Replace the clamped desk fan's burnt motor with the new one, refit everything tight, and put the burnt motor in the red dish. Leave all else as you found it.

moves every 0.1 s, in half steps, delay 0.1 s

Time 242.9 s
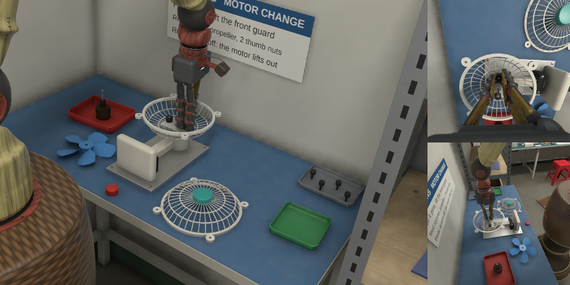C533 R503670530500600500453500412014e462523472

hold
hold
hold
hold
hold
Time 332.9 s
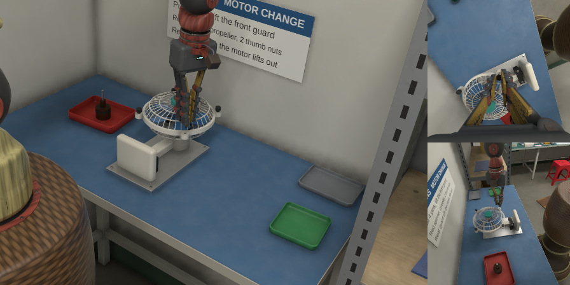C533 R503654510499600499417498444011e455510454

R497522497495500502500
R499526497
R499518497
R499508496
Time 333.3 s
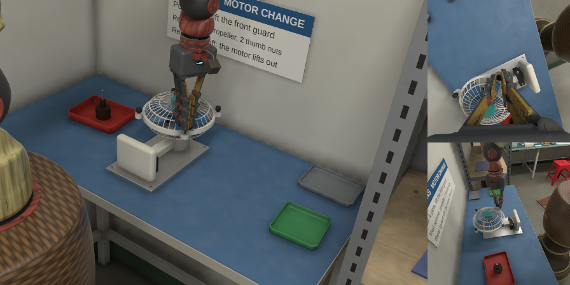C533 R502658510497600497417496444011e458513457

hold
hold
R499512496
R499522496
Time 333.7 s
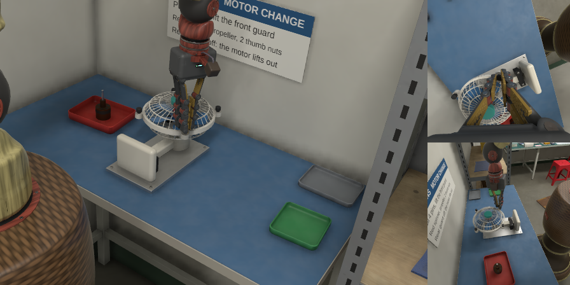C533 R502658510497600497417496444011e458513457

R499526496
R499532496
R499526496
hold
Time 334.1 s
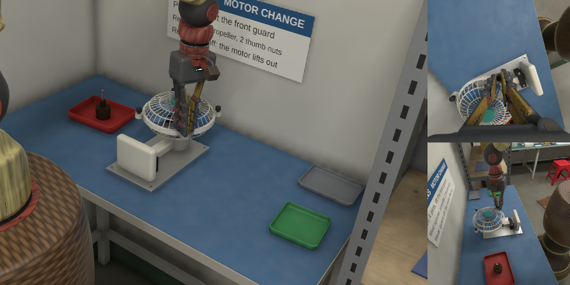C533 R502661510498600497417497444011e459514459

hold
R499510496
R499498496
R499494496
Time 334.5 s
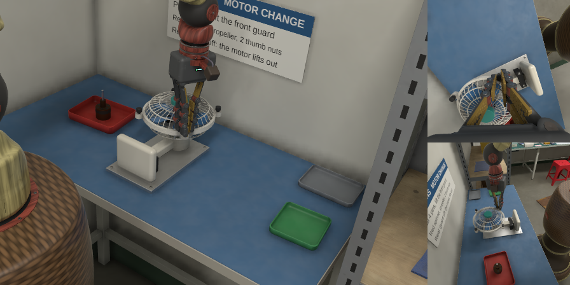C533 R502661510498600497417496444011e459514459

hold
hold
R499494496500500500511
hold
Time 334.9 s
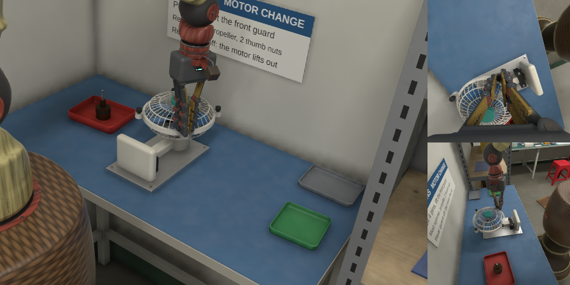C533 R502661510497600497417496444011e459514458

hold
hold
hold
hold
hold
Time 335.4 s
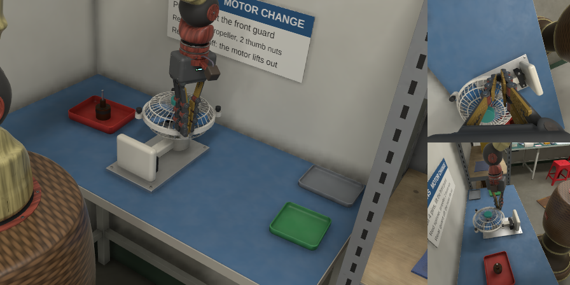C533 R502661510497600497417496444011e459514458

hold
R501496498
hold
R501488498
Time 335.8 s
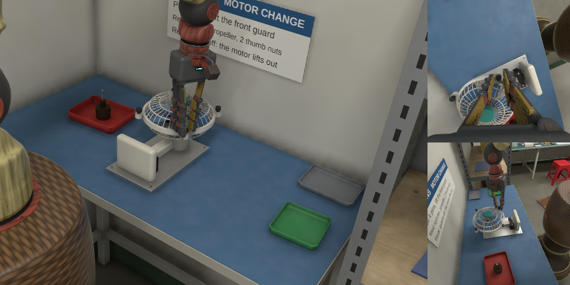C533 R502660510497600497417496444022e458514458

R501468498
R499442497502502501500
R493418496500506500500
R482410490500522500540
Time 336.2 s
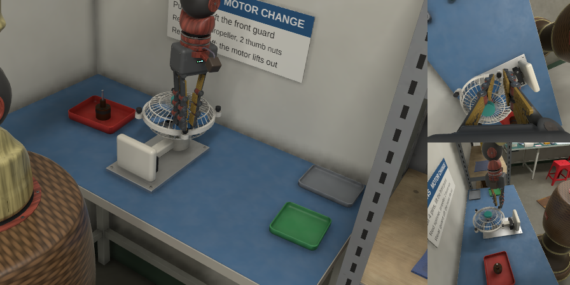C533 R502654510497600497417496445022e456511455

R468416487501544498540
R455430485501560498540
R448442484499566497540
R447452482498568499540
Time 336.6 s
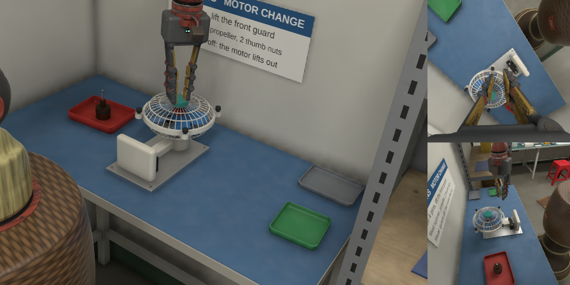C533 R496637508498600499404498471022e446502445

R447456482500570500540
R449454483501570498540
R450454481501568498540
R455460483500560500540
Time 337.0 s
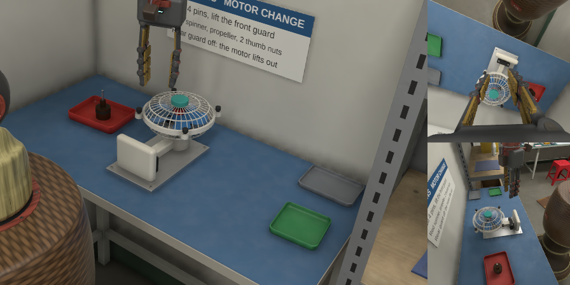C533 R484627504500600500403500522050e436497435

R467470486500544500540
R481482494500526500540
R493492496499512502540
R499496497499502502540
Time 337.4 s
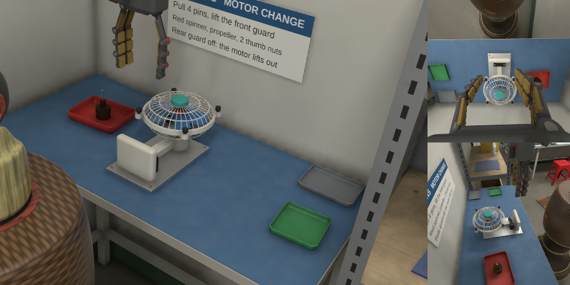C533 R477621502501600500416500554086e430495428

R501498498500500500537
hold
hold
hold
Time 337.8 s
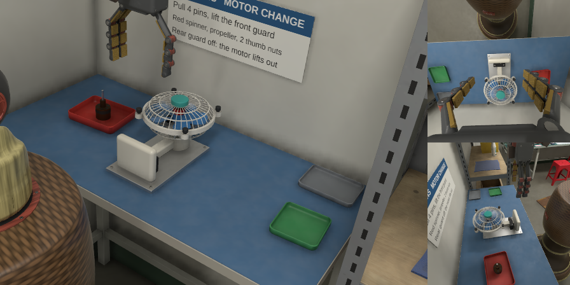C533 R477621502500600500416500555121e430495428

hold
hold
hold
hold
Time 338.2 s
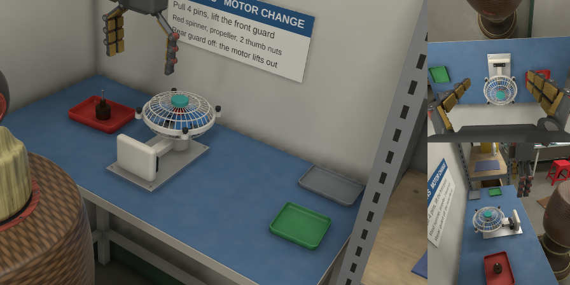C533 R477621502500600500416500555132e430495428

hold
hold
hold
hold
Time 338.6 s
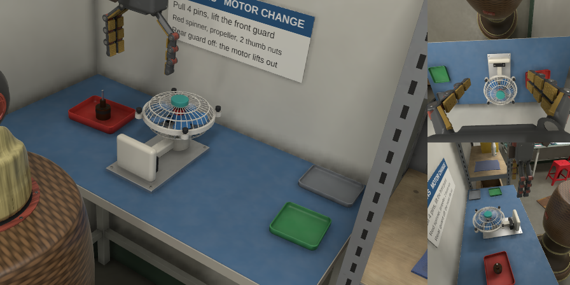C533 R477621502500600500416500555132e430495428

hold
hold
hold
hold
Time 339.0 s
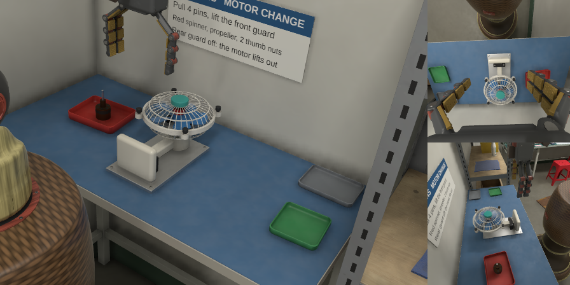C533 R477621502500600500416500555132e430495428

done
